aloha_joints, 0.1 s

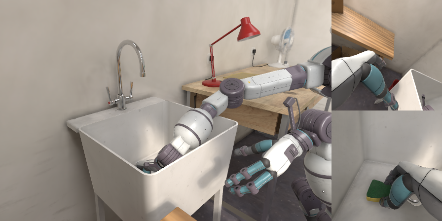R joints 116 2 -116 47 54 -68 133, 1012 3 581, 29 12 -95, 49 -87 4, 43, tips 22 21 154, 30 84 155, 6 85 155. L joints 52 13 7 140 1 -100 86, 689 304 897, 72 -40 -56, -40 -91 13, 119, tips 21 13 152, 30 -130 154, 6 -130 154. Torso joints 267. Camera 891 826 1267, 0 -94 -35, -100 0 0
[0.905, 0.226, 0.126, 2.450, 0.026, -1.737, 1.500, 1.00, 0.021, 0.013, 0.152, 0.030, -0.130, 0.154, 0.006, -0.130, 0.154, 2.030, 0.027, -2.026, 0.824, 0.935, -1.184, 2.315, 0.36, 0.022, 0.021, 0.154, 0.030, 0.084, 0.155, 0.006, 0.085, 0.155, 0.267]

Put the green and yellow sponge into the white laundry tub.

[0.905, 0.226, 0.126, 2.450, 0.026, -1.737, 1.500, 1.00, 0.021, 0.013, 0.152, 0.030, -0.130, 0.154, 0.006, -0.130, 0.154, 2.032, 0.028, -2.025, 0.827, 0.935, -1.186, 2.315, 0.64, 0.021, 0.000, 0.155, 0.030, 0.114, 0.157, 0.006, 0.108, 0.157, 0.267]
